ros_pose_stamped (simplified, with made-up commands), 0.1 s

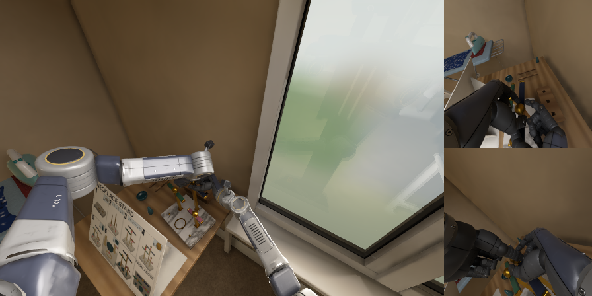R 572 163 977, 6 97 -21, 100 -7 -1, 18, tips 15 24 125, 15 71 125, 6 43 72, -10 40 65, -22 40 58. L 570 166 986, 24 -15 -96, -32 -94 7, 16, tips 16 -26 124, 15 -70 125, 7 -44 70, -10 -42 60, -22 -40 55. Base. Head 4 39. Camera 118 8 1544, 77 6 -63, 7 -100 0
right_pose: {position: {x: 0.5718, y: 0.1631, z: 0.9772}, orientation: {x: -0.570, y: -0.531, z: -0.456, w: 0.430}}
right_gripper: {position: 0.0180}
right_thumb: {thumb_x: 0.0149, thumb_y: 0.0237, thumb_z: 0.1248}
right_index: {index_x: 0.0153, index_y: 0.0705, index_z: 0.1252}
right_middle: {middle_x: 0.0063, middle_y: 0.0428, middle_z: 0.0723}
right_ring: {ring_x: -0.0101, ring_y: 0.0404, ring_z: 0.0646}
right_little: {little_x: -0.0220, little_y: 0.0397, little_z: 0.0580}
left_pose: {position: {x: 0.5700, y: 0.1664, z: 0.9860}, orientation: {x: 0.977, y: -0.156, z: 0.133, w: 0.057}}
left_gripper: {position: 0.0162}
left_thumb: {thumb_x: 0.0158, thumb_y: -0.0258, thumb_z: 0.1238}
left_index: {index_x: 0.0154, index_y: -0.0700, index_z: 0.1253}
left_middle: {middle_x: 0.0066, middle_y: -0.0442, middle_z: 0.0695}
left_ring: {ring_x: -0.0100, ring_y: -0.0421, ring_z: 0.0604}
left_little: {little_x: -0.0220, little_y: -0.0397, little_z: 0.0552}
base: {forward: 0.0000, left: 0.0000, turn_left: 0.000}
head: {pan: 0.075, tilt: 0.685}

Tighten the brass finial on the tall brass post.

right_pose: {position: {x: 0.5734, y: 0.1629, z: 0.9783}, orientation: {x: -0.502, y: -0.592, z: -0.404, w: 0.483}}
right_thumb: {thumb_x: 0.0151, thumb_y: 0.0238, thumb_z: 0.1248}
right_index: {index_x: 0.0152, index_y: 0.0702, index_z: 0.1252}
right_middle: {middle_x: 0.0063, middle_y: 0.0438, middle_z: 0.0753}
right_ring: {ring_x: -0.0101, ring_y: 0.0400, ring_z: 0.0654}
right_little: {little_x: -0.0218, little_y: 0.0397, little_z: 0.0582}
left_pose: {position: {x: 0.5719, y: 0.1669, z: 0.9851}, orientation: {x: 0.989, y: -0.040, z: 0.138, w: 0.041}}
left_gripper: {position: 0.0195}
left_thumb: {thumb_x: 0.0149, thumb_y: -0.0225, thumb_z: 0.1246}
left_index: {index_x: 0.0153, index_y: -0.0694, index_z: 0.1253}
left_middle: {middle_x: 0.0066, middle_y: -0.0440, middle_z: 0.0712}
left_ring: {ring_x: -0.0100, ring_y: -0.0421, ring_z: 0.0624}
left_little: {little_x: -0.0209, little_y: -0.0398, little_z: 0.0565}
base: {forward: -0.0001, left: 0.0000, turn_left: 0.000}
